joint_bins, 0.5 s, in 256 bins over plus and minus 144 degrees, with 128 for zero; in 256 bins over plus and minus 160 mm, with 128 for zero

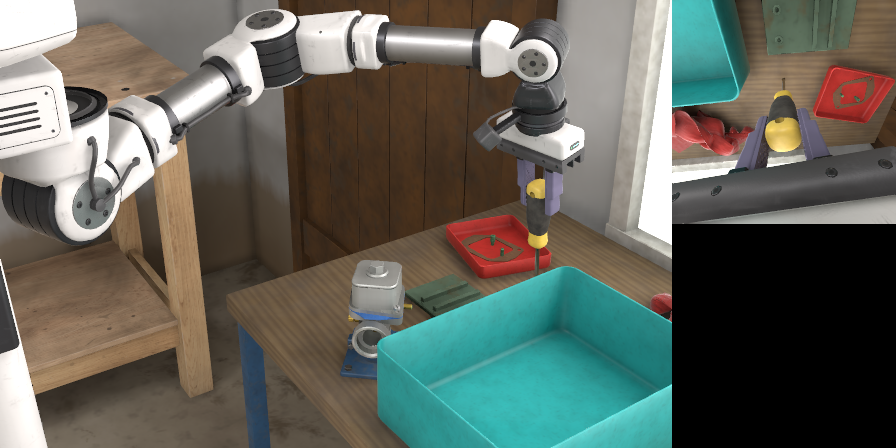R joints -24 103 91 78 85 90 116, 843 -154 184, 15 5 -99, -16 99 2, 32. Torso joints 619. Base. Camera 25 -997 758, 44 76 -47, 86 -52 -3

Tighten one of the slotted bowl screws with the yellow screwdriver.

128 130 127 128 127 129 128 0 128 128 128 128
